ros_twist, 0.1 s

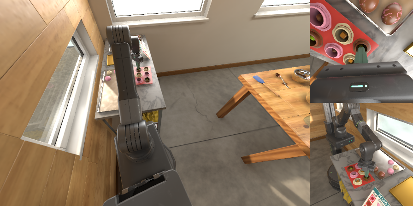R 735 -194 54, 0 0 -100, 89 46 0, 0. Base. Camera -100 -27 692, 52 -21 -83, -37 -93 0

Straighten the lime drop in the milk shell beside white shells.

twist: {linear: {x: 0.005, y: -0.004, z: -0.019}, angular: {x: 0.02, y: 0.03, z: -0.02}}
gripper: {position: 0.000}
cmd_vel: {linear: {x: 0.000, y: 0.000}, angular: {z: 0.00}}
